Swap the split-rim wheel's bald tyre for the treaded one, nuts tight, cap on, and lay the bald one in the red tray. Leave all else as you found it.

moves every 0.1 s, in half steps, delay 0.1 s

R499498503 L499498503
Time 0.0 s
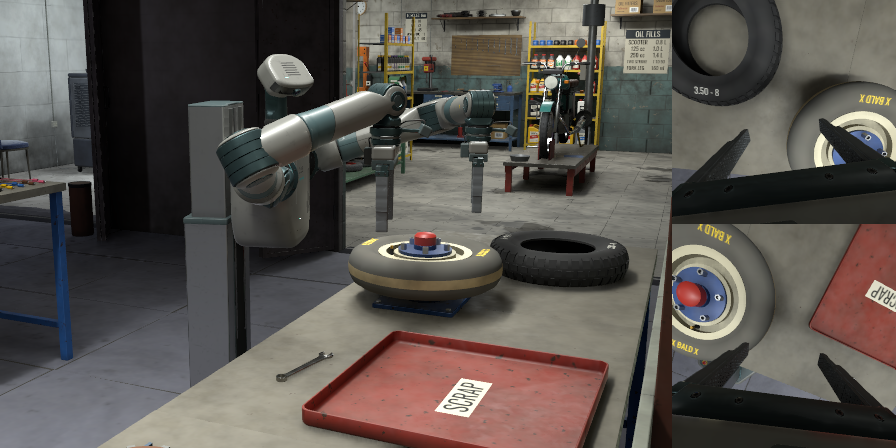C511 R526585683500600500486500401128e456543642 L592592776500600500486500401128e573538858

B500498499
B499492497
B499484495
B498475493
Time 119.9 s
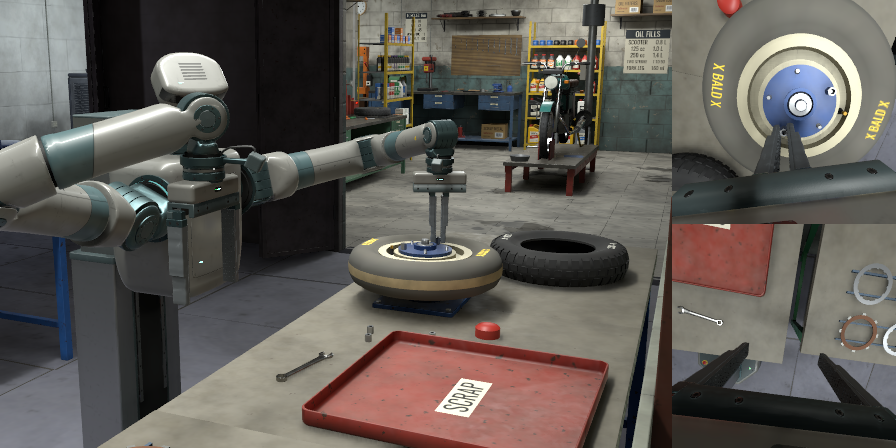C511 R450585553500600500460500408128e372543532 L563609746500600500400500503012e521561817

hold
L498498501498498501500
hold
hold
L498498501500500500510
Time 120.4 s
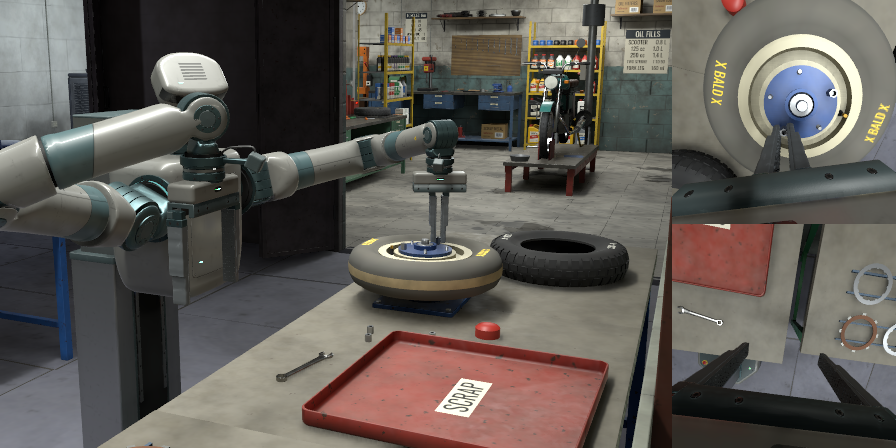C511 R450585553500600500460500408128e372543532 L563609746500600500400500501012e521561817

L498498501500510500500
L498498501500546500500
L498498501500590500500
L498500501500622500500e503498496
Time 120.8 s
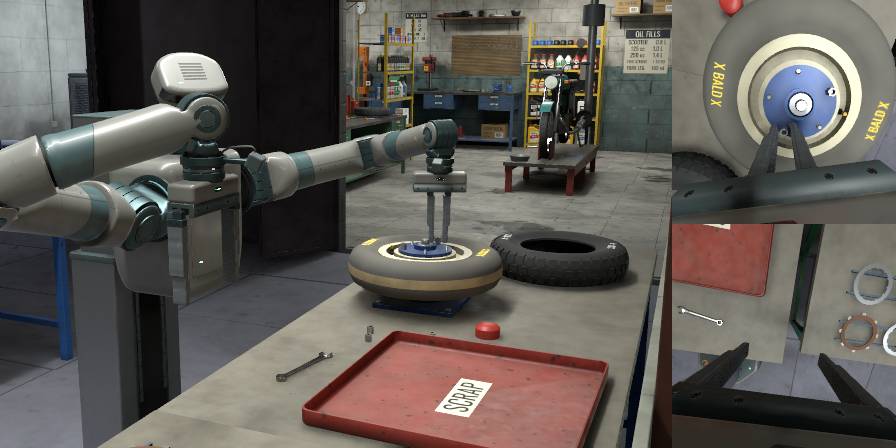C511 R450585553500600500460500408128e372543532 L563609746500600500400500507022e521561817

L498500501500638500500
L500498500500644500500
L498498501500646500500
L498498501499648498500
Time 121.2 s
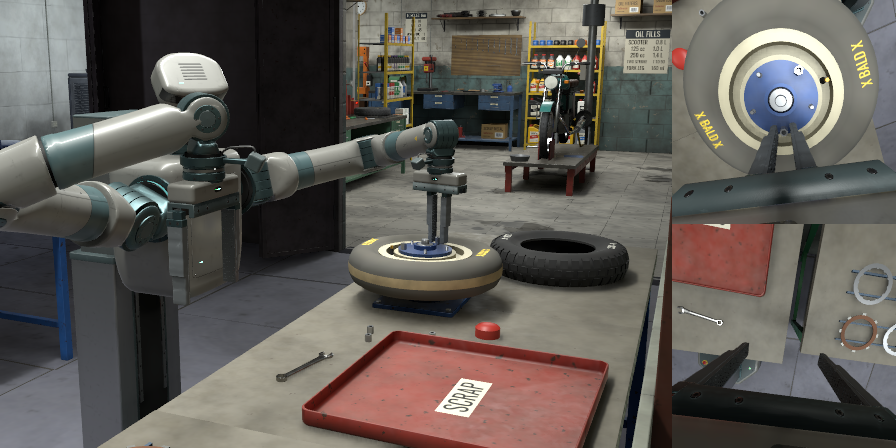C511 R450585553500600500460500408128e372543532 L563609746500600500428500569022e521561817

L498500501499648498500
L498498501499648498500e500500500
L498498501500646500500
L498498501500646500500
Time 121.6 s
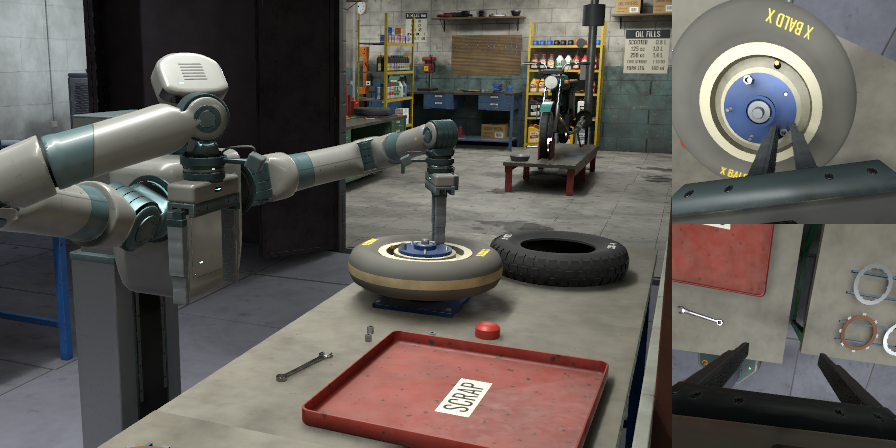C511 R450585553500600500460500408128e372543532 L563609746500600500500500600022e521562817

L497498499500646500500
L498500501500648500500
L498498501500648500500e503498496
L498498501500648500500
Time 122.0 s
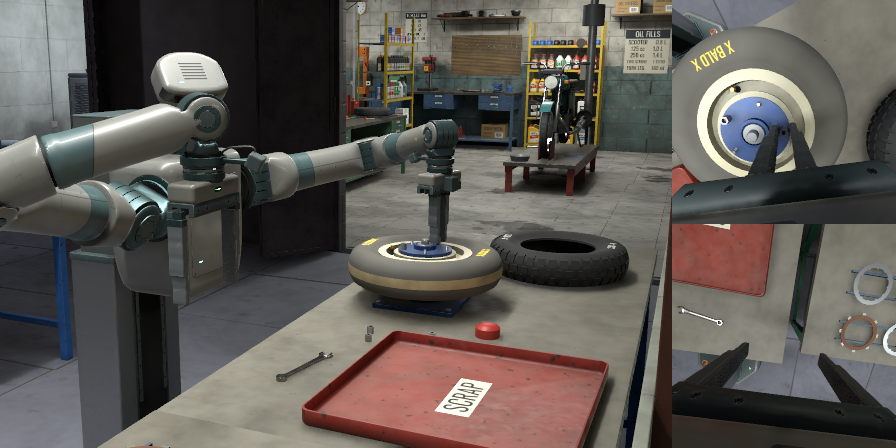C511 R450585553500600500460500408128e372543532 L563609746500600500572500570022e522563817

L498498501500646500500
L498498501499646498500
L498498501500646500500
L498498501500648500500
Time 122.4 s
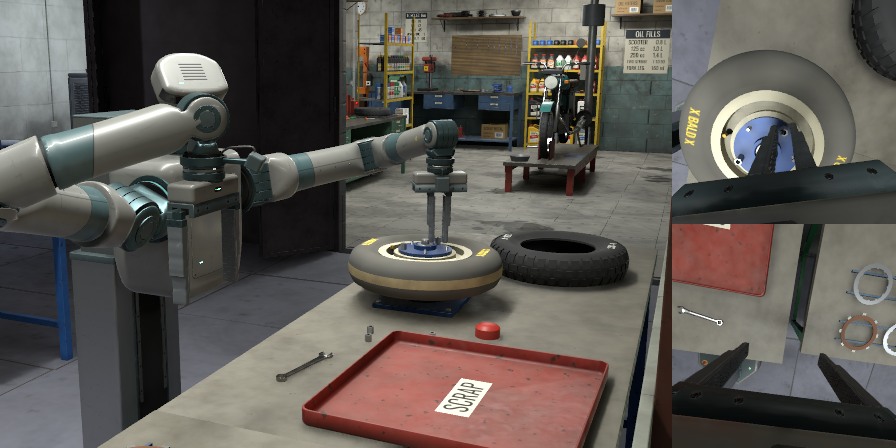C511 R450585553500600500460500408128e372543532 L563609746500600500600500497022e522563817

L498498501500648500500e504502495
L498500501500648500500
L498498501500648500500
L498498501500646500500
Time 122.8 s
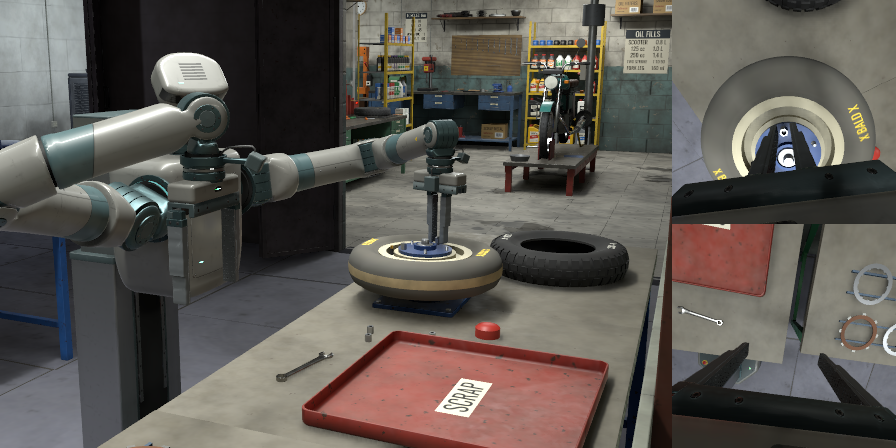C511 R450585553500600500460500408128e372543532 L563609746500600500567500426022e522564817

L500498500499646498500e500500500
L500500500499646498500
L498498501499640498500
L498498501500604500500
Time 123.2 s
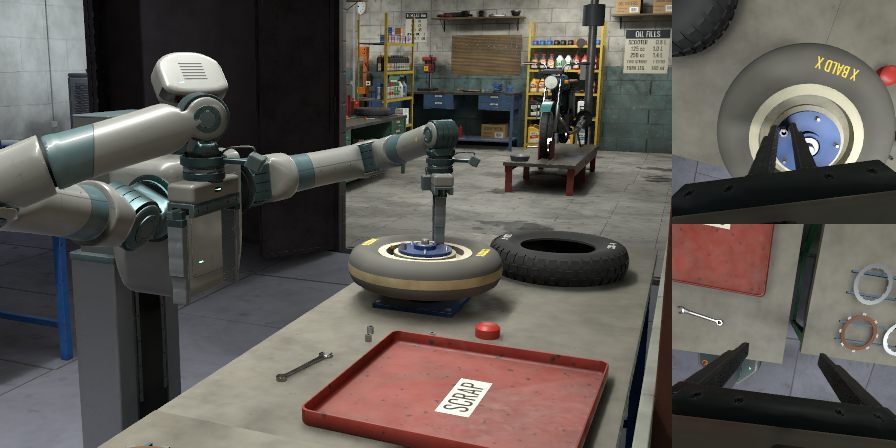C511 R450585553500600500460500408128e372543532 L563609746500600500504500400022e522564817

L498498501500562500478
L498498501500528500500
L498498501500504500500
L498498501500460500500
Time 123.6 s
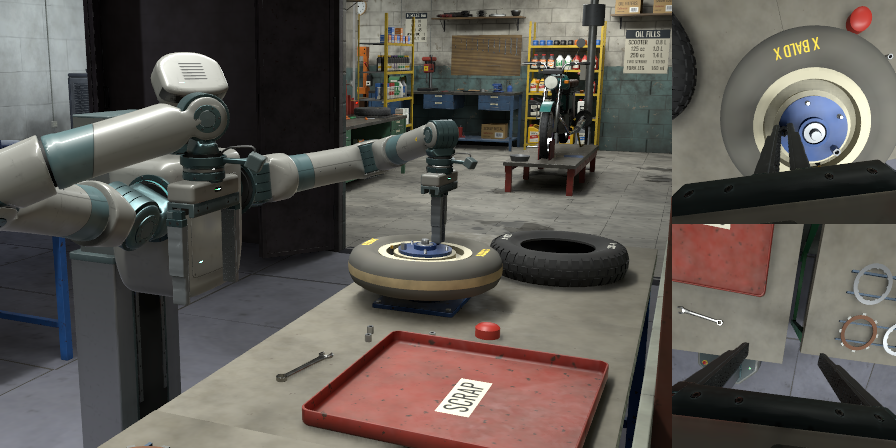C511 R450585553500600500460500408128e372543532 L563609746500600499451499413013e522565817

L498498501500414500500
L498498501500378500500e500496500
L498498501500360500500
L498498501500354500500
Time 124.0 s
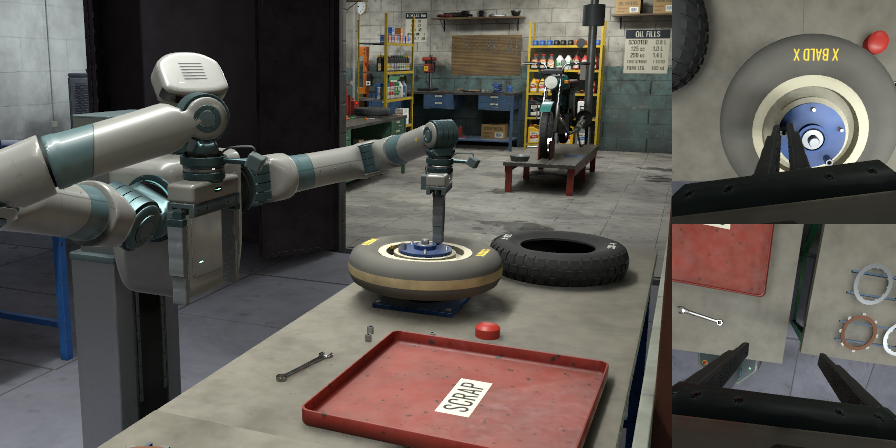C511 R450585553500600500460500408128e372543532 L563609746500600499483500402012e522565817

L498498501500352500500
L498496501500352500500e501490497
L498496501500352500500
L498496501500352500500
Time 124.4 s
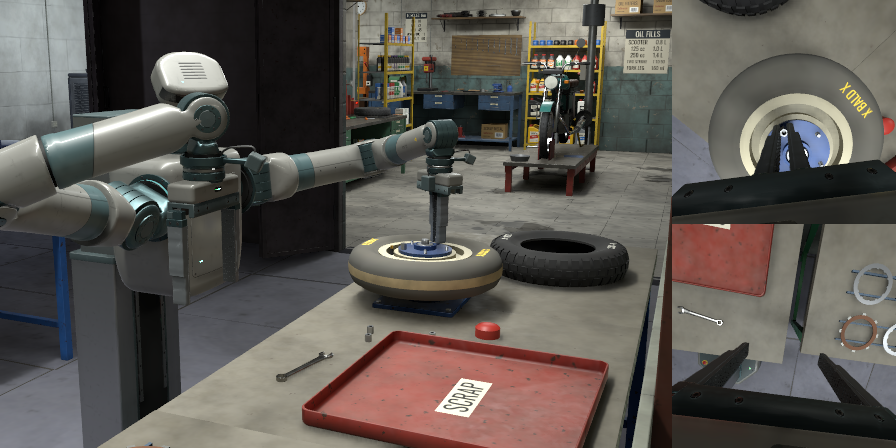C511 R450585553500600500460500408128e372543531 L563609746500600500558500419012e522564817

L498496501498352501500
L498496501498352501500
L498496501498352501500
L498496501500352500500e503494496
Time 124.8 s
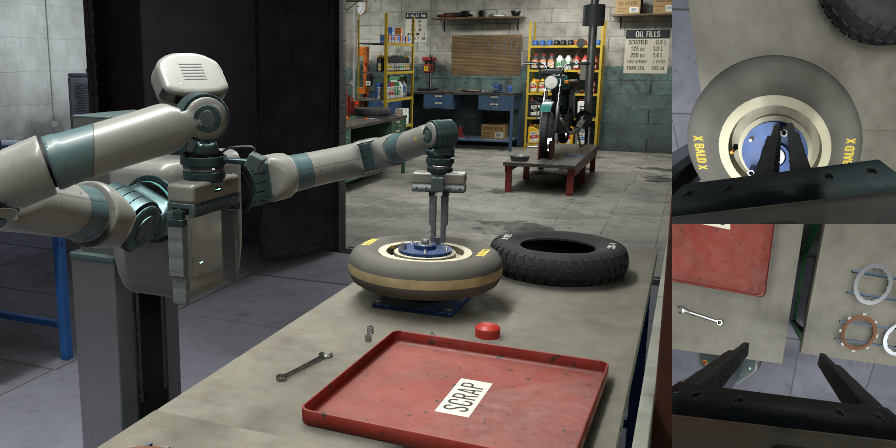C511 R450585553500600500460500408128e372543532 L563609746500600500599500486012e522563817

L500496500500352500500
L500496500500352500500
L500496500500352500500
L500494500500352500500e503494496
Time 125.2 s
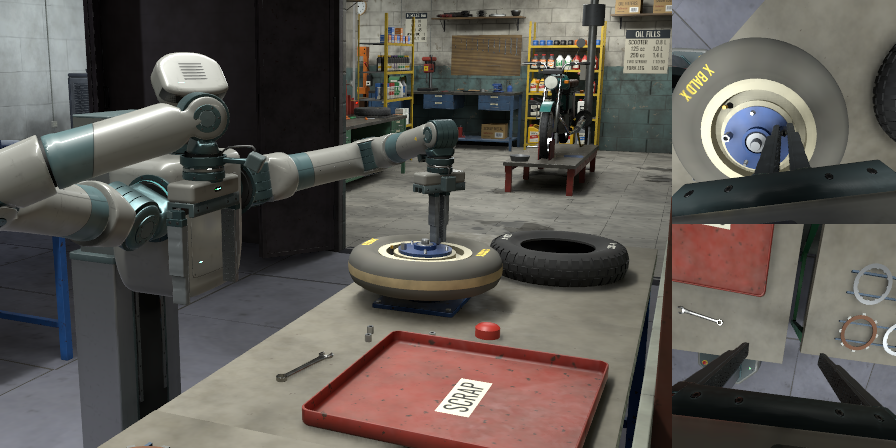C511 R450585553500600500460500408128e372543532 L563609746500600500579500562012e522563817

L500494500500352500500
L500494500500352500500
L500494500500352500500e500494500
L500494500500352500500
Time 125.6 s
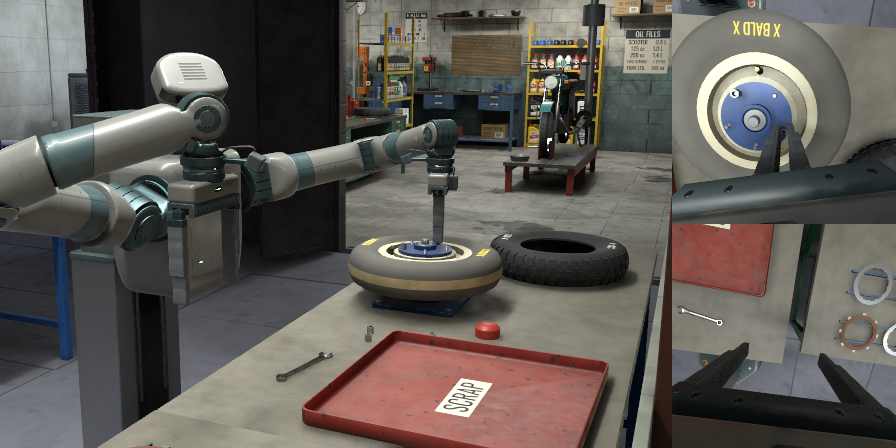C511 R450585553500600500460500408128e372543532 L563609746500600500510500599012e522562817

L500494500500352500500
L500494500500352500500
L500494500500360500500e501490497
L498494501500398500500
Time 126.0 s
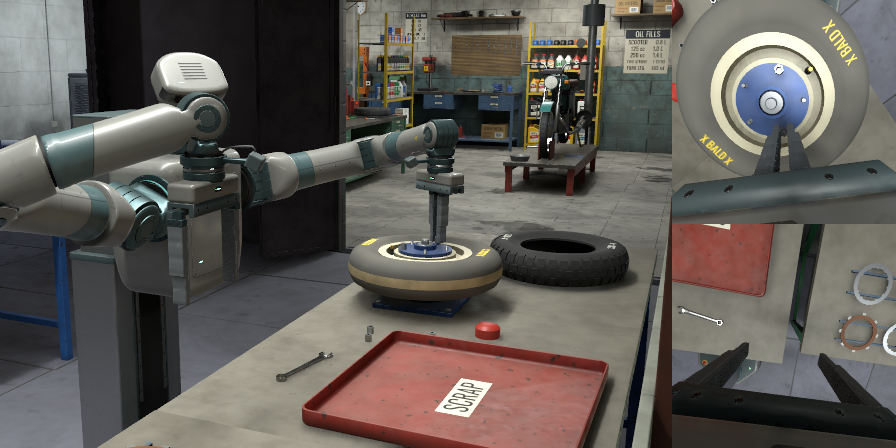C511 R450585553500600500460500408128e372543532 L563608746500600500443500582012e521562817

L498498501
L498500501500476500500
hold
hold
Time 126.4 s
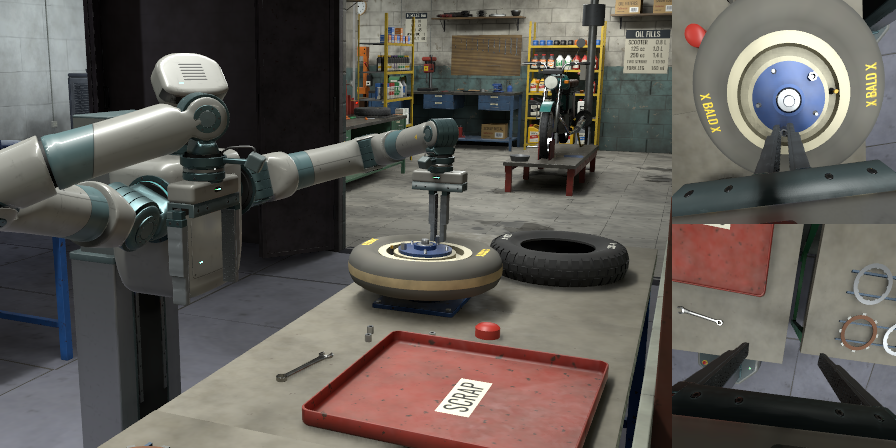C511 R450585553500600500460500408128e372543532 L563608746500600500409500541012e521561817

L498498501
L498496501
L498488501500508500500
L498478501500516500500
L497464499500528500500
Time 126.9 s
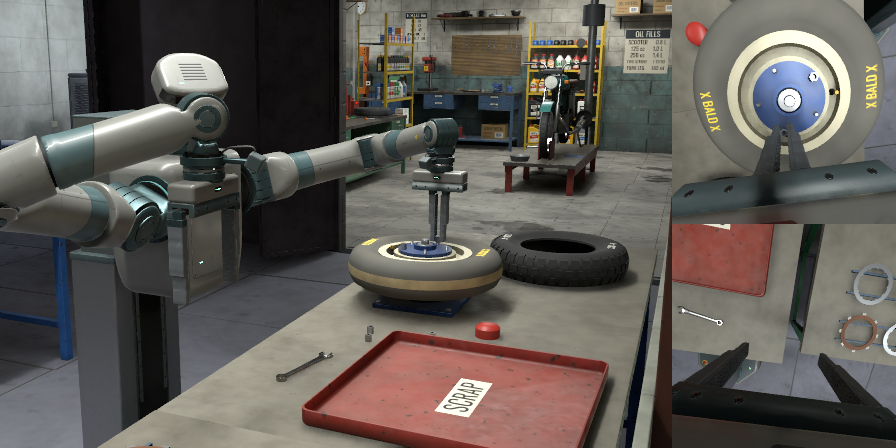C511 R450585553500600500460500408128e372543532 L563608746500600500409500541012e521561817

L499456494500538500500
L499456471500546500500
L500466446500550500500
L500478424502550499500
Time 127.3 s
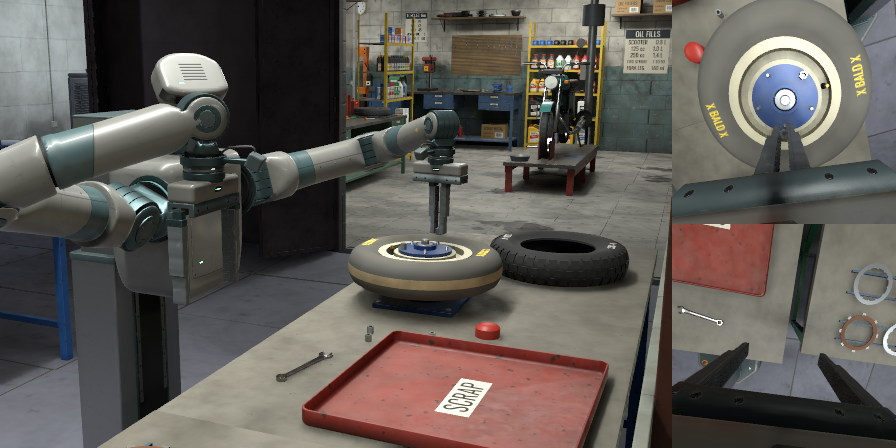C511 R450585553500600500460500408128e372543532 L563602745500600499418500557012e523559815

L500488412501550497500
L499494406499550498500
L500498403497550499500
L500498403498550501500
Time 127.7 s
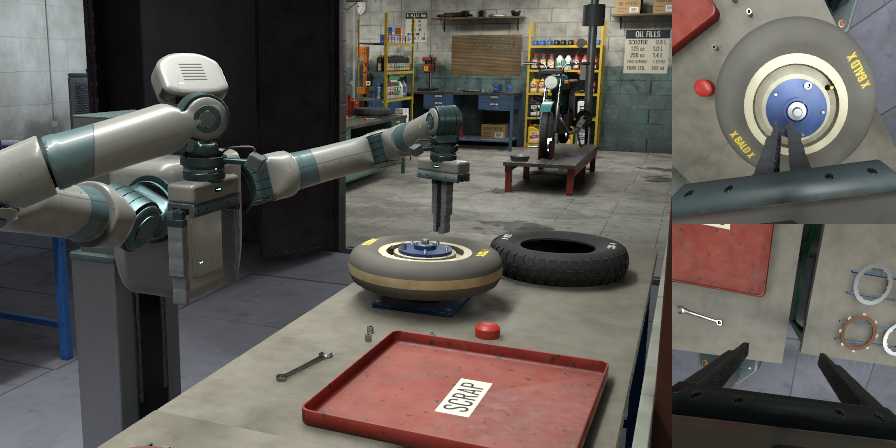C511 R450585553500600500460500408128e372543532 L564599732500600500436500577012e530556806

L500498403498550501500e548488422
L500498403500550500500e544482419
L500498403499550498500e542486418
L500498403499550498500e539488417
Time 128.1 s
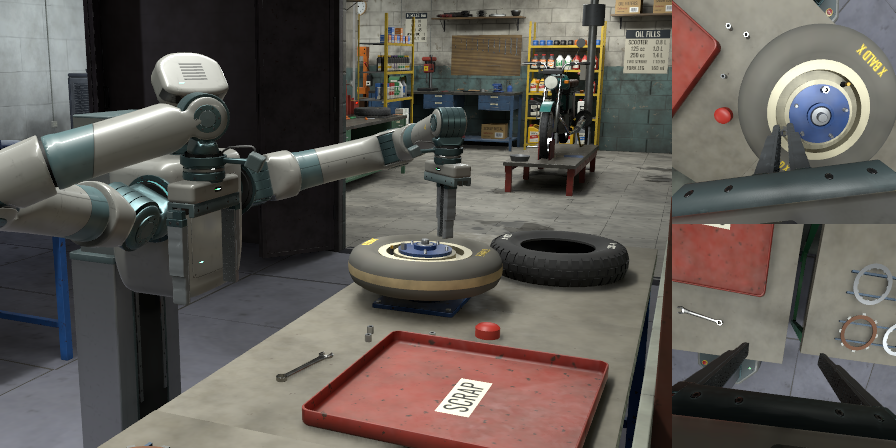C511 R450585553500600500460500408128e372543532 L564599718500600500457500590012e538555794

L500498403499550498500
L500498403500552500500
L500500403500550500500
L500500403498550501500e525480413
